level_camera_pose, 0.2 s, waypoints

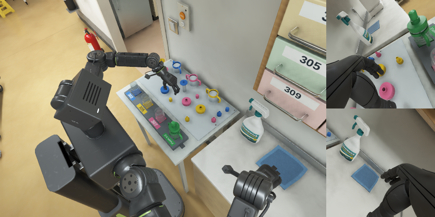R 204 696 187, 0 100 0, 80 0 60, 81, tips 13 -10 103, 18 89 104, 3 90 105, -11 90 102, -24 88 86. L -83 867 748, 0 100 -1, -83 0 56, 56, tips 12 -4 105, 20 -73 105, 5 -74 105, -8 -33 54, -18 -33 49. Base. Camera 1009, -12 80 58, 99 15 0
R551674297500600500580500560081t500500500i500500500m500500500r500500500l500500500 L479717437500600499417500556056t500500500i500500500m500500500r500500500l500500500 B500500500

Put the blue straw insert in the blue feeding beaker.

L497719461500600500418500557056i500501500m501500500r500500501
